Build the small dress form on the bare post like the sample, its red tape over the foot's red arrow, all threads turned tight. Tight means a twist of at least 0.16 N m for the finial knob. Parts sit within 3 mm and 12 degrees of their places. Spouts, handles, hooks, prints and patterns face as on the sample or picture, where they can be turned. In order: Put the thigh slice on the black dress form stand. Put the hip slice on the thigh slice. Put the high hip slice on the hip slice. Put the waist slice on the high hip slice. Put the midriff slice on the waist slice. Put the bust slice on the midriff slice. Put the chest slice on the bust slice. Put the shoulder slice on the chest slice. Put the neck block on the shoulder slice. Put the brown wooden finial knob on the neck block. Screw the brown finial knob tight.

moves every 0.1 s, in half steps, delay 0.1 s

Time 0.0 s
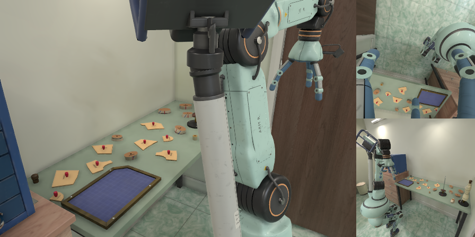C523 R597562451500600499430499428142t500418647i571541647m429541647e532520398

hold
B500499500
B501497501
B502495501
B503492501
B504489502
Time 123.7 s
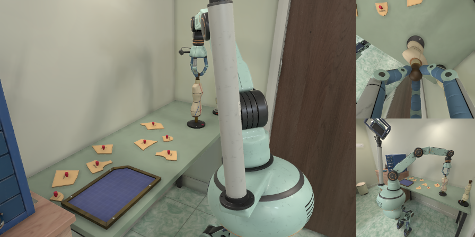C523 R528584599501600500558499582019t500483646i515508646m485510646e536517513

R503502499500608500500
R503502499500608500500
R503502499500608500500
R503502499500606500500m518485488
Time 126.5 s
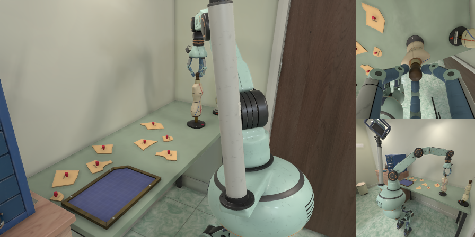C523 R529585599502600500597499523028t500477647i519511646m480511646e536518513

R500500500500382500500i501501501
R500500500500384500500m500501500
R500500500499384502500
R500500500500384500500
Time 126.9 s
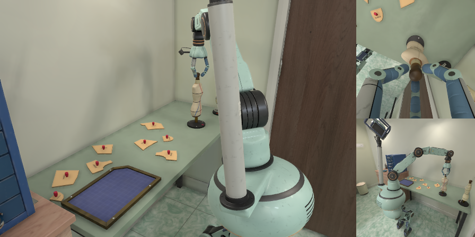C523 R528585599501600500535500594030t500477647i520512647m480512646e536517512

R500500500500384500500
R500500500500382500500
R500500500500384500500
R500500500500386500500
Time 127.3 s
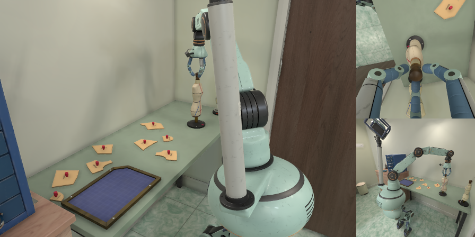C523 R528585599500600500460500592030t500477647i520512647m480512646e536517512

R500500500500384500500
R500500500501384498500
R500500500501384498500
R501500498500384500500
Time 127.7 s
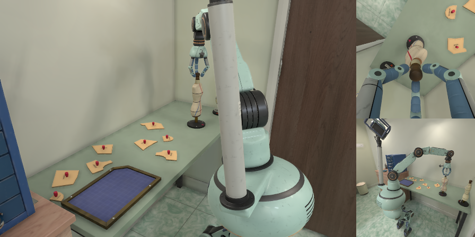C523 R528585599500600500404500529030t500477647i520512647m480512646e536517512

R500500500498384499500
R500500500500384500500
R500500500500382500500
R500500500500384500500
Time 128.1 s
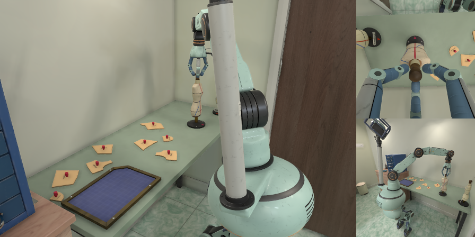C523 R529585599500600499416499445030t500477647i520512647m480512646e536518513

R500500500500388500500
R500500500500412500500
R500500500500442500500
R500500500500472500500
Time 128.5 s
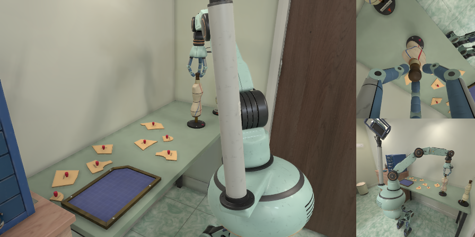C523 R529585599501600498474499404030t500477647i520512647m480512646e536518513

hold
hold
R500500500502500501500
hold
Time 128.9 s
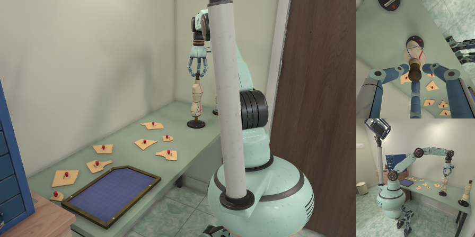C523 R529585599501600499481499402030t500477647i520512647m480512646e536518513

R500500500500500500500
hold
hold
R500500500500504500500t500505500i495497500m504498500
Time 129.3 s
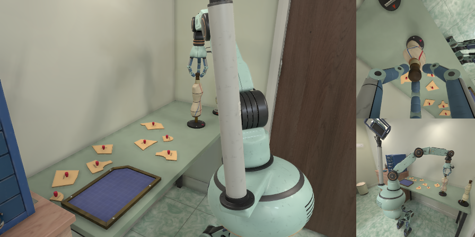C523 R529585599501600499481499402030t500477647i520512647m480512646e536518513

R500500500500514500500
R500500500500550500500t500505500i495497500
R500500500500586500500t500499500i496498500m504497500
R500500500500604500500t500506497i492496496m507495497
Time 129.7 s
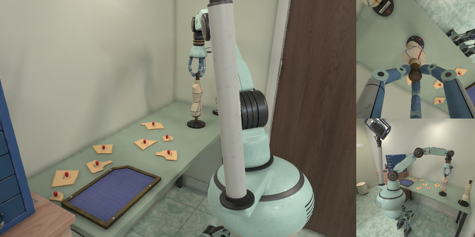C523 R529585599500600499457499410023t500480647i516509647m483511647e536518513

R500500500500610500500t500513494i485491491m514491492
R500500500500610500500t500518491i479488486m520487487
R500500500500608500500m520487487
R500498500500606500500t500516492
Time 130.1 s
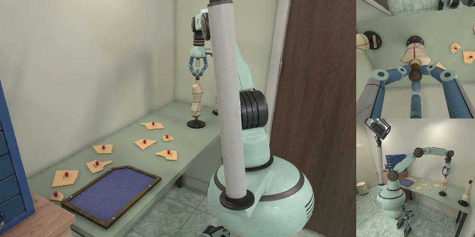C523 R528585599500600499405500470019t500482646i515508646m484510646e536517513

R502498501500608500500
R502498501500610500500
R502498501500610500500
R502498501500608500500
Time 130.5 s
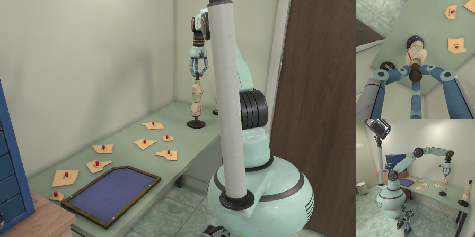C523 R528585599500600500412500548019t500483646i515508646m485510646e536517512

R502498501500610500500
R502498501500610500500
R503498499500610500500
R503498499500608500500
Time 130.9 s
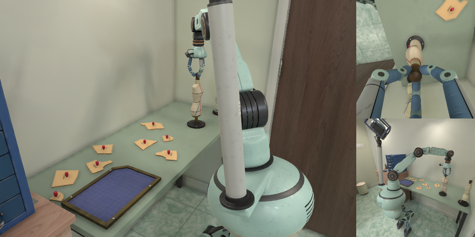C523 R528585599501600500485500599019t500482646i515508646m485510646e536517512

R503498499500610500500
R503498499500608500500i479490487m519486487
R503498499500608500500
R503498497500610500500
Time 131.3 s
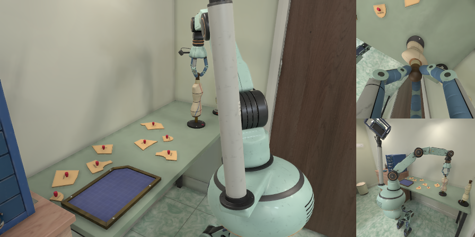C523 R528585599501600500554499584019t500482646i515508646m485510646e536517513

R503498497500610500500
R503498497500608500500
R502498496500610500500
R502498496500610500500
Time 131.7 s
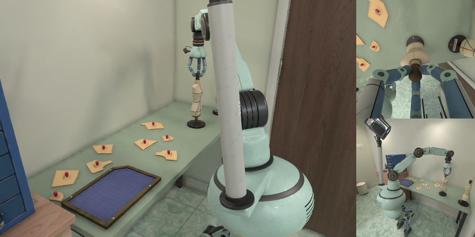C523 R528585599501600500598499518019t500482646i515508646m485510646e536518513

R502498496500608500500
R502498496500610500500
R501498498500610500500
R501498498500608500500
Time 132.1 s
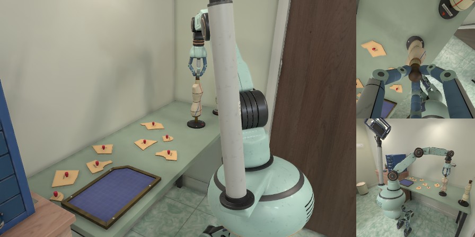C523 R529585599501600499581499441019t500482646i515508646m484510646e536518513

R499496497500602500500
R499496497500564500500
hold
hold
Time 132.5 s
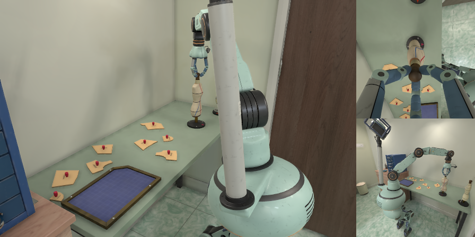C523 R529585599501600499534499406019t500482646i514508646m484510646e536518513

R499498497500500500500
hold
Ri479491487m519486487
Rt500512495i484493491m514489491
R498496499500496500500t500504498i494498497m505496497
R498498499500488500500t500499500i501500500m499501500
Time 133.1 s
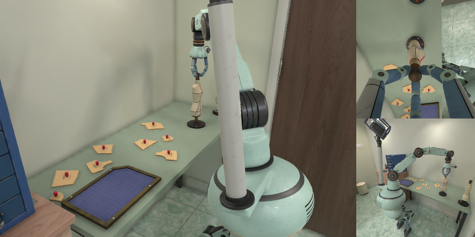C523 R529585599501600499534499406019t500482646i514508646m484509646e536518513

R499498497500460500500t500497500i503501500m498502500
R499498497498430499500t500497500i503501500m498502500
R500500500498406499500m498501500
R501502503500392500500m499500500
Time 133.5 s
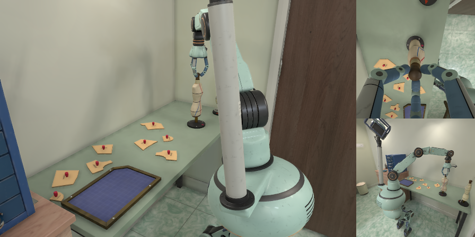C523 R528585599501600499559499420025t500479646i517510646m482511646e536518513

R502500501500384500500i501501500
R501500498500384500500t500499500i502501500m499500500
R500500500499384502500
R500500500499384502500i501501500
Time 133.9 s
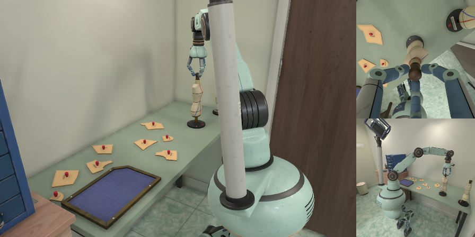C523 R529585599502600500600498490028t500478646i519510646m481511646e536517513

R500500500500384500500t500499500i501501500
R500500500500384500500
R500500500500384500500m499500500
R500500500500384500500
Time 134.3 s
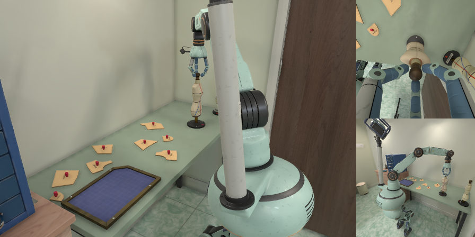C523 R529585599501600500571499570030t500477646i520511647m480511646e536517513

R500500500500386500500
R500500500500384500500
R500502500500384500500
R500500500500382500500
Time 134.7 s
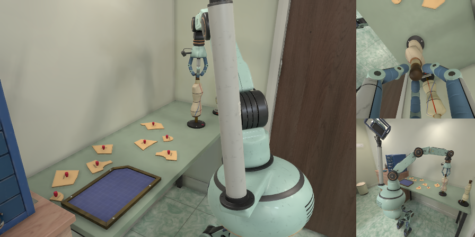C523 R529585599500600500482500598031t500477646i520512647m480511646e536517512

R500500500500382500500
R500500500500384500500
R500500500500384500500
R500500500501382498500
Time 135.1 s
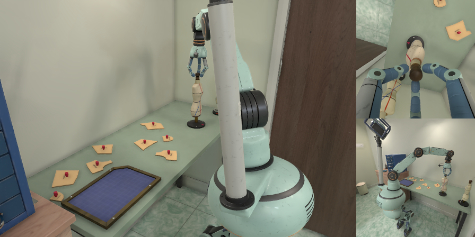C523 R529585599500600500419500559031t500477646i520512647m480511646e536517513

R500500500501382498500
R500500500500384500500
R500502500500384500500
R500502500500384500500
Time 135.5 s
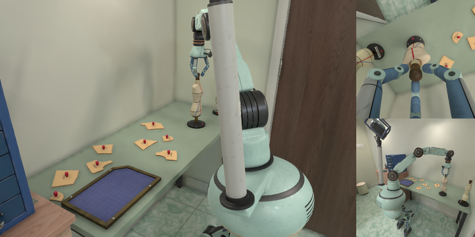C523 R529585599500600499406500466031t500477646i520512647m480511646e536518513

R500500500500384500500
R500500500500390500500
R500500500500410500500
R500500500500440500500
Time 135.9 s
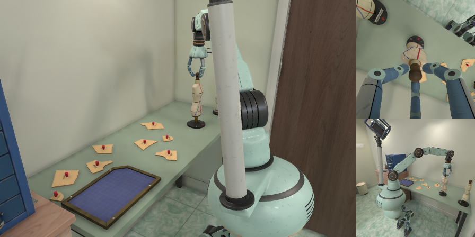C523 R529585599500600499454499411031t500477646i520512647m480511646e536518513

R500498500500470500500
hold
hold
hold
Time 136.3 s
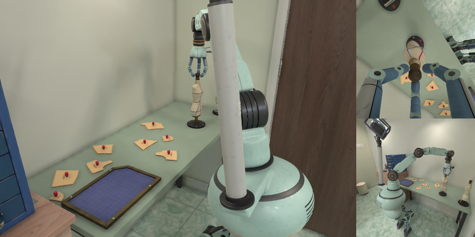C523 R529585599501600499481499402031t500477646i520512647m480511646e536518513

R500500500500504500500t500504500i496498500m504498500
R500500500500514500500
R500500500500550500500t500504500i496498500
R500500500500588500500t500504500i496497500m504498500
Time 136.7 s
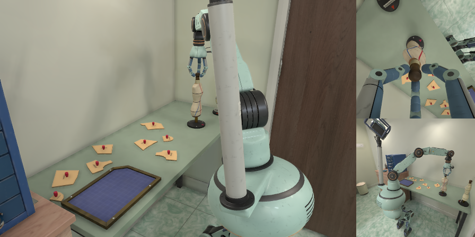C523 R529585599501600499476499403026t500479646i518510647m482510646e536518513

R500500500500604500500t500503499i496498498m504498498
R500500500500606500500t500509496i489494494m512493494
R500502500500608500500t500515492i481490488m519488488
R500500500500610500500t500516491i480489487m520487487
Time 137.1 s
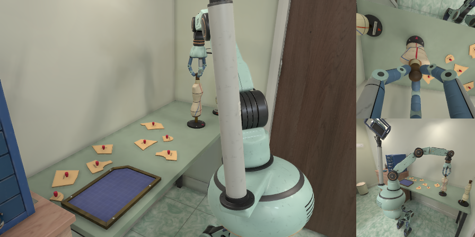C523 R528585599500600499418500442021t500481646i516509646m484510646e536518513

R500500500500608500500t500515492i480489488
R500498500500608500500t500514493m519487488
R500498500500608500500i481490488
R502498501500610500500
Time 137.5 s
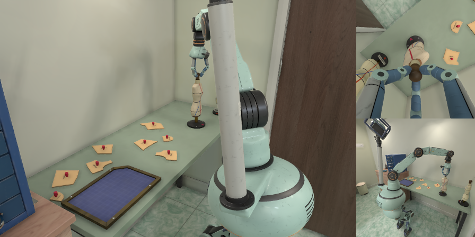C523 R528585599500600500405500530019t500483645i515508645m485510646e536517512

R502498501500608500500
R502498501500608500500
R503498499500608500500
R503498499500608500500
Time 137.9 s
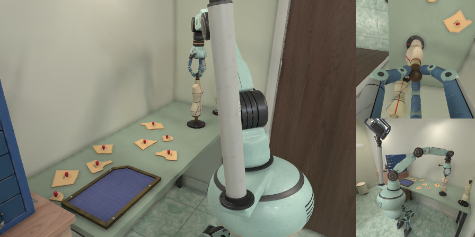C523 R528585599501600500448500585019t500483645i515508645m485510646e536517512

R503498499500610500500
R503498499500610500500
R503498499500610500500i480491489m518486488
R503498499500608500500
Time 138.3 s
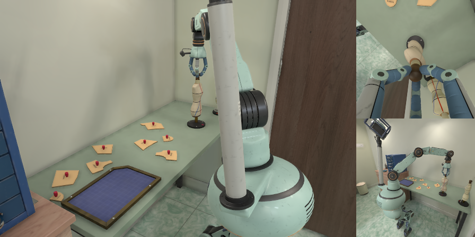C523 R528585599501600500526500596019t500483645i515508645m485510646e536517512

R503498499500610500500
R503498499500608500500
R503498497500610500500
R502498496500610500500
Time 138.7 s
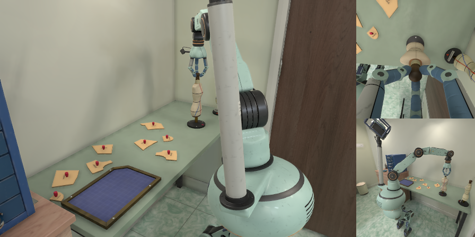C523 R528585599501600500588499547019t500482646i515508645m484509646e536518513

R502498496500610500500
R501498498500608500500
R501498498500608500500
R501498498500610500500
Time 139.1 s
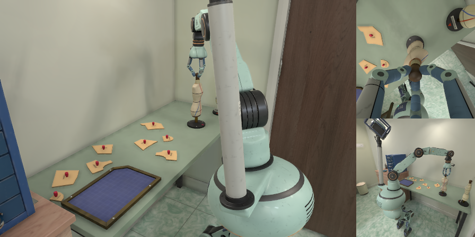C523 R529585599501600499591498459019t500482646i515508645m484509646e536518513

R501498498500610500500
R499498497500600500500
R499498497500564500500
hold
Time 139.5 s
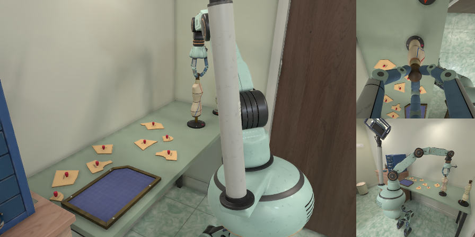C523 R529585599501600499544499410019t500482646i515508645m484509646e536518513

hold
hold
R500498500500496500500t500508497i490496496m510493495
R498498499500488500500t500501500i499500500m501500500
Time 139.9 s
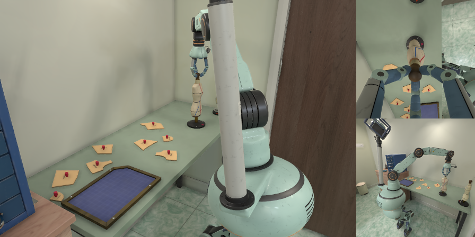C523 R529585599501600499534499406019t500482646i514508645m484509646e536518513

R498498499500462500500t500498500i502501500m498501500
R498498499500430500500t500497500i502501500m498501500
R500500500500406500500t500498499
R501500498500392500500
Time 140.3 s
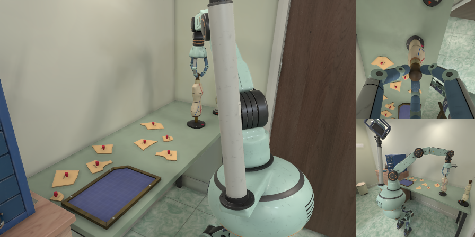C523 R528585599501600499566498425025t500479646i517510646m482510646e536518513

R500500500500384500500i500500499
R500500500500382500500
R500502500500384500500
R500502500500384500500
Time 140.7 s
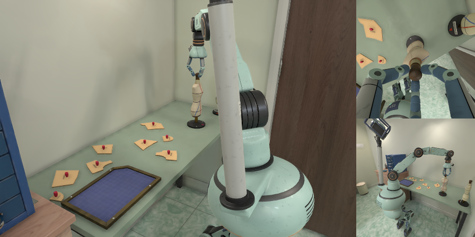C523 R528585599502600500600498501026t500478645i517510646m482510646e536517513

R500500500500384500500
R500500500500384500500
R500500500500384500500
R500500500498384499500
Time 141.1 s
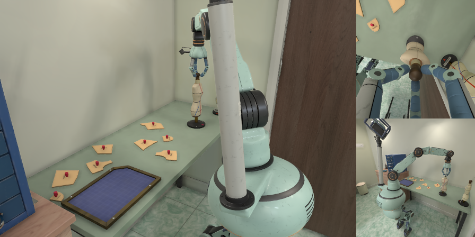C523 R528585599501600500564499577026t500478645i518510645m482510646e536517512

R500500500498384499500
R500500500500384500500i500499500
R501500498500382500500
R501500498500382500500
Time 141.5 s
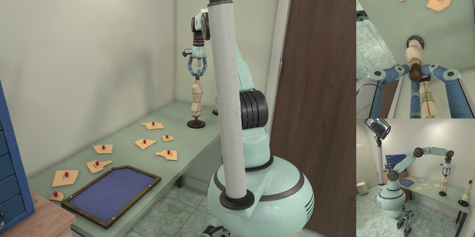C523 R528585599501600500482500598026t500478645i518510646m482510646e536517512

R500500500500384500500
R500500500500386500500
R500500500500384500500
R500500500500382500500
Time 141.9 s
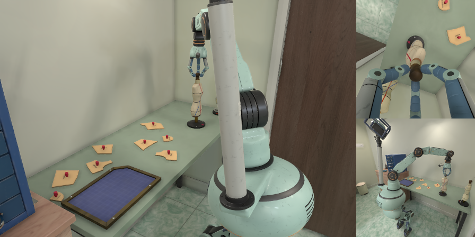C523 R528585599500600500409500540026t500478645i518510646m481510646e536517512

R500500500500382500500
R500500500500384500500
R500500500501384498500
R500502500501384498500
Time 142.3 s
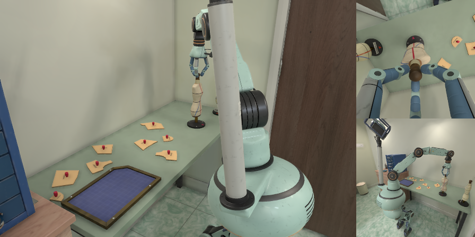C523 R529585599500600499406500465026t500478645i518510646m481510646e536517513

R500502500500384500500
R500500500500388500500
R500500500500414500500i501501501m499501500
R500500500500444500500
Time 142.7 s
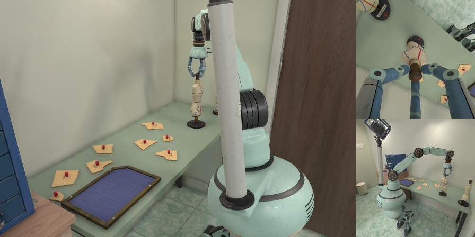C523 R529585599500600499462499407026t500478645i518510646m481510646e536518513

R500500500500470500500t500499501i502502501
Rm499501500
Rt500499501
hold
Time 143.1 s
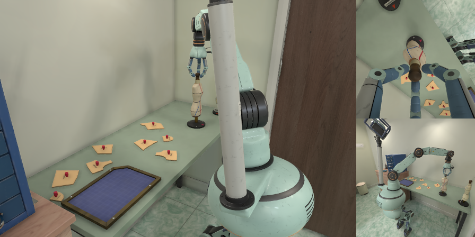C523 R529585599501600499481499402030t500477647i520511647m480511646e536518513

Rt500505500i496498500m504498500
R500500500500504500500
R500500500500514500500t500505500i495497500
R500500500500550500500t500499500i496498500m504498500
R500500500500586500500t500505497i494496497m506496497
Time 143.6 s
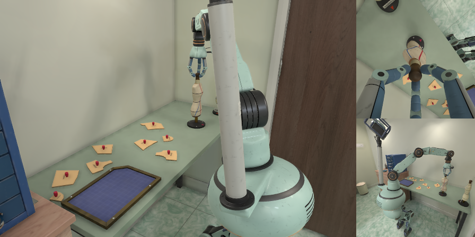C523 R528585599500600499464499407023t500480647i516509647m483510647e536518513

R500500500500604500500t500512495i487493493m512492493
R500500500500608500500t500518492i481489488m519488488
R500500500500608500500t500517492i480489487m520487488
R500500500500608500500m519487488
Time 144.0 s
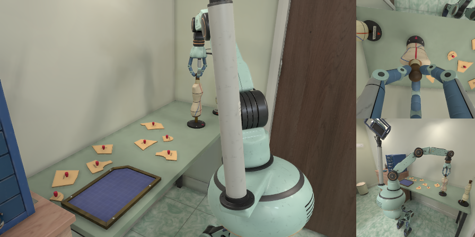C523 R528585599500600499413500452019t500482646i515509646m485510646e536517513

R500498500500608500500
R502498501500610500500
R502498501500610500500
R502498501500610500500
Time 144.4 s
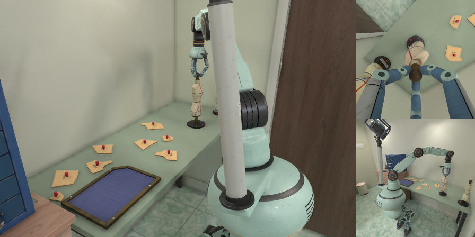C523 R528585599501600500405501530019t500482646i515509646m485510646e536517513

R502498501500608500500
R503498499500608500500
R503498499500610500500
R503498499500608500500
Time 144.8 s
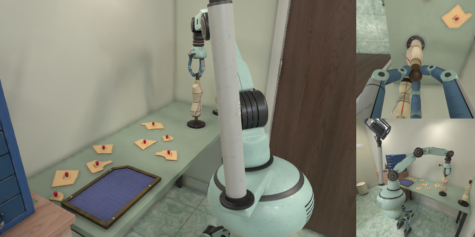C523 R528585599501600500457501590019t500483646i515509646m485510646e536517512

R503498499500608500500
R503498499502608501500
R503498499502610501500
R503498499500610500500m518486487
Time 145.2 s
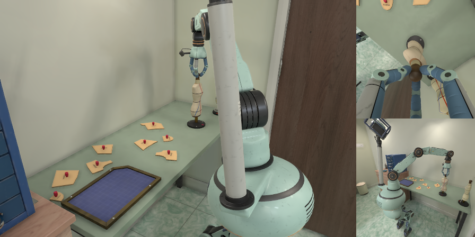C523 R528585599501600500536499593019t500483646i515509646m485510646e536517512

R503498499500608500500
R503498499500608500500
R501498498500608500500
R501498498500610500500
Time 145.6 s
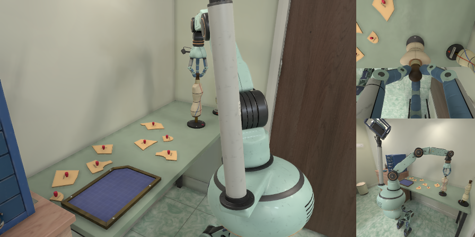C523 R528585599501600500593499537019t500482646i515509646m485510646e536518513

R501498498500608500500
R501498498500608500500
R501498498500610500500
R501498498500610500500
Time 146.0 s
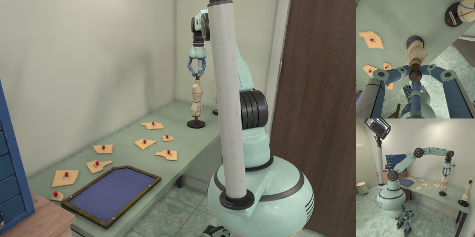C523 R528585599501600499591499458019t500482646i515509646m485509646e536518513

R501498498500608500500
R501498498500602500500m518486488
R501498498500562500500
R501498498500522500500
